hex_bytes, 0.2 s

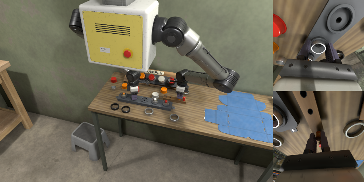R 299 862 1062, 0 100 0, 41 -1 91, 16. L -27 868 1077, 0 100 0, 11 0 -99, 47. Base. Camera 914, -1 61 79, 100 1 0

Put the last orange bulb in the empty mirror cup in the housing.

800800800800800800E528008008008008008006AC800800800
